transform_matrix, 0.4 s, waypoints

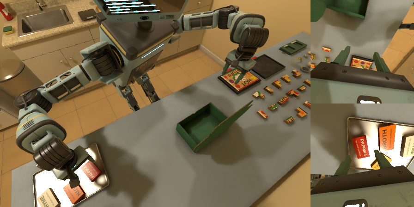R 338 -600 950, 0 0 -100, 5 -100 0, 70. L 554 160 1072, -1 0 -100, -98 21 1, 70. Base. Camera 643 -470 1584, -41 40 -82, 72 69 -2
right matrix: 0.999 0.052 0.003 0.338 0.052 -0.999 0.002 -0.600 0.003 -0.002 -1.000 0.950; gripper: 0.070
left matrix: -0.211 -0.977 -0.007 0.554 -0.977 0.211 0.000 0.160 0.001 0.007 -1.000 1.072; gripper: 0.070
base: 0.000 0.000 0.000

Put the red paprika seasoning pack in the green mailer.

right matrix: 0.999 0.052 0.000 0.337 0.052 -0.999 0.002 -0.602 0.000 -0.002 -1.000 0.892
